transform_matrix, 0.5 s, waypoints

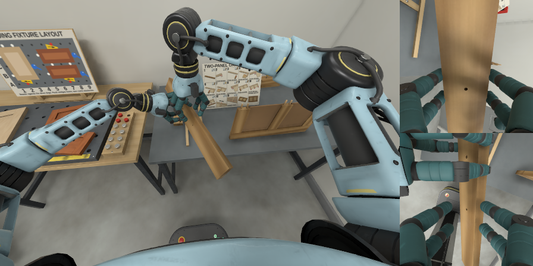R 465 -10 362, -1 -1 -100, 36 -93 1, 38, tips 18 -27 132, 19 27 131, -19 27 131, -19 -27 131. L 545 16 308, 30 -81 -50, 16 -48 87, 52, tips 18 34 130, 19 -34 131, -19 -34 131, -19 34 131. Base. Camera 130 -6 665, 62 -7 -78, -10 -99 0
right matrix: 0.934 0.357 -0.007 0.465 0.357 -0.934 -0.009 -0.010 -0.010 0.006 -1.000 0.362; gripper: 0.038; thumb: 0.018 -0.027 0.132; index: 0.019 0.027 0.131; middle: -0.019 0.027 0.131; ring: -0.019 -0.027 0.131
left matrix: 0.940 0.160 0.302 0.545 0.342 -0.475 -0.811 0.016 0.014 0.865 -0.501 0.308; gripper: 0.052; thumb: 0.018 0.034 0.130; index: 0.019 -0.034 0.131; middle: -0.019 -0.034 0.131; ring: -0.019 0.034 0.131
base: 0.000 0.000 0.000

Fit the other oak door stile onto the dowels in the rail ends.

right matrix: 0.934 0.357 -0.006 0.465 0.357 -0.934 -0.006 -0.010 -0.008 0.003 -1.000 0.361; index: 0.019 0.026 0.131; middle: -0.019 0.026 0.131
left matrix: 0.937 -0.004 0.350 0.547 0.350 0.009 -0.937 0.023 0.001 1.000 0.010 0.308; gripper: 0.037; thumb: 0.018 0.006 0.122; index: 0.019 0.010 0.112; middle: -0.019 0.011 0.112; ring: -0.019 -0.009 0.112
